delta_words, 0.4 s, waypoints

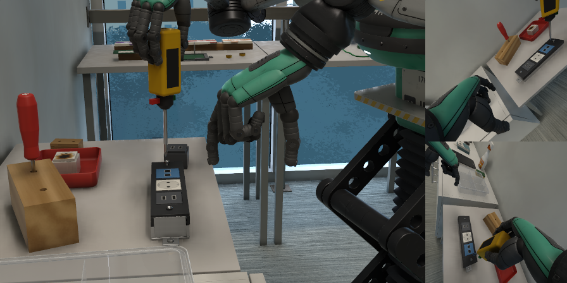R -77 154 967, -2 100 -1, -61 -2 -79, 35, tips 21 22 124, 21 72 126, 4 71 126, -12 69 121, -28 67 109. L 45 233 680, 0 100 1, 100 0 -8, 54, tips 15 0 124, 15 -94 125, 6 -44 74, -10 -40 66, -22 -40 59. Base. Camera 394, 0 30 95, 100 1 0

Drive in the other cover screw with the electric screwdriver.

R left 2 up 1 away 17 cw 2 close 14t500539484i500476492m500488496r500497499l500500500 L near 1 tipaway 0 open 1t500500500i500500500m500500500r500500500l500500500 B500499500
